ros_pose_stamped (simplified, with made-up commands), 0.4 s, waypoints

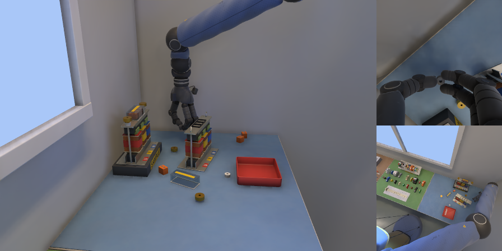R 837 -804 902, 1 -1 -100, -79 61 -1, 5, tips 0 -15 158, 15 12 160, -15 13 160. Base. Camera 562 317 1322, 20 -92 -34, -98 -21 -1
pose: {position: {x: 0.8365, y: -0.8038, z: 0.9023}, orientation: {x: -0.440, y: 0.898, z: -0.006, w: 0.000}}
gripper: {position: 0.0054}
thumb: {thumb_x: 0.0000, thumb_y: -0.0155, thumb_z: 0.1579}
index: {index_x: 0.0152, index_y: 0.0124, index_z: 0.1601}
middle: {middle_x: -0.0152, middle_y: 0.0125, middle_z: 0.1601}
base: {forward: 0.0000, left: 0.0000, turn_left: 0.000}

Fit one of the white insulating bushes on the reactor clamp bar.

pose: {position: {x: 0.7768, y: -0.7615, z: 0.9894}, orientation: {x: -0.433, y: 0.901, z: -0.002, w: 0.000}}
gripper: {position: 0.0022}
thumb: {thumb_x: 0.0000, thumb_y: -0.0144, thumb_z: 0.1576}
index: {index_x: 0.0152, index_y: 0.0116, index_z: 0.1592}
middle: {middle_x: -0.0152, middle_y: 0.0116, middle_z: 0.1592}
base: {forward: -0.0001, left: 0.0000, turn_left: 0.001}
